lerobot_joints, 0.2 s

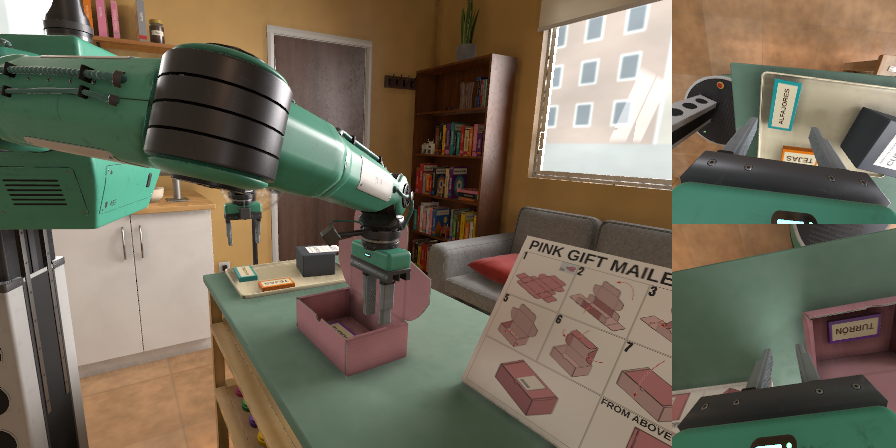R joints 85 35 -102 94 85 -76 35, 601 -167 145, -2 -2 -100, -43 90 -1, 34. L joints 72 100 -106 138 65 -65 -29, 282 438 124, 0 1 -100, 95 32 0, 76. Torso joints 725. Base. Camera 476 -792 436, 8 98 -21, 100 -8 1
{"right_j1.pos": 85.0, "right_j2.pos": 35.3, "right_j3.pos": -102.3, "right_j4.pos": 94.3, "right_j5.pos": 84.8, "right_j6.pos": -76.4, "right_j7.pos": 34.8, "right_grip.pos": 31, "left_j1.pos": 72.1, "left_j2.pos": 100.0, "left_j3.pos": -106.4, "left_j4.pos": 137.5, "left_j5.pos": 65.0, "left_j6.pos": -65.3, "left_j7.pos": -28.9, "left_grip.pos": 69, "t1.pos": 725.4, "forward.pos": 0.0, "left.pos": 0.0, "turn_left.pos": 0.0}

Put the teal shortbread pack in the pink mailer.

{"right_j1.pos": 85.0, "right_j2.pos": 35.2, "right_j3.pos": -102.3, "right_j4.pos": 94.2, "right_j5.pos": 84.8, "right_j6.pos": -76.4, "right_j7.pos": 34.8, "right_grip.pos": 31, "left_j1.pos": 68.9, "left_j2.pos": 96.5, "left_j3.pos": -109.4, "left_j4.pos": 134.4, "left_j5.pos": 60.4, "left_j6.pos": -60.6, "left_j7.pos": -25.6, "left_grip.pos": 66, "t1.pos": 725.4, "forward.pos": 0.0, "left.pos": 0.1, "turn_left.pos": 0.0}
